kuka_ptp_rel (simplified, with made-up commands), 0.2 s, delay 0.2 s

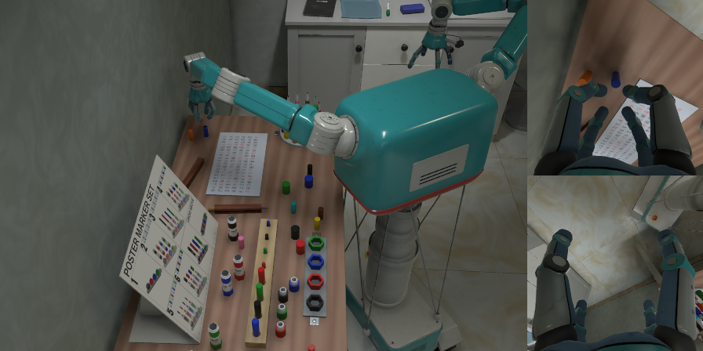R joints 137 91 -121 129 116 -77 -19, 341 -320 225, 0 0 -100, 31 95 0, 126, tips 0 -73 123, 72 0 123, 0 72 123, -72 0 123. L joints 96 57 -115 47 -54 74 -47, 596 464 98, -1 0 -100, 67 -74 0, 31, tips 0 22 123, 23 0 123, 0 -22 123, -22 0 123. Torso joints 350. Base. Camera -950 879 1259, 68 -28 -68, -41 -91 -4

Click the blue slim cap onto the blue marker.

L: PTP_REL {A1 -1.20, A2 -0.52, A3 0.19, A4 -0.34, A5 -0.04, A6 -0.97, A7 -0.07}
L: GRIP(31.3)
